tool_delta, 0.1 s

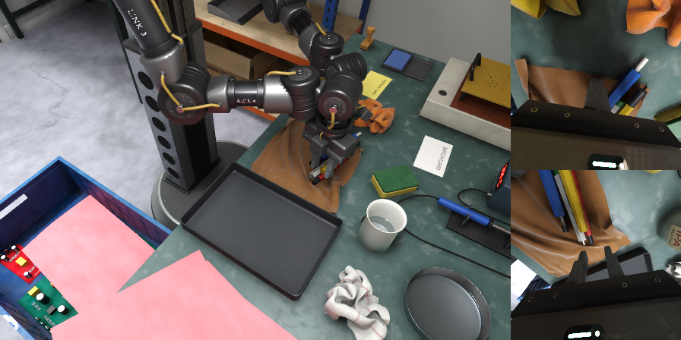R 157 661 519, -2 100 -4, 66 -2 -75, 31. L 207 721 684, 0 100 0, 80 0 -60, 0. Base. Camera 741, 0 79 61, 100 0 0

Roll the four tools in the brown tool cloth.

R500500500 L499499504500500500501 B500500500
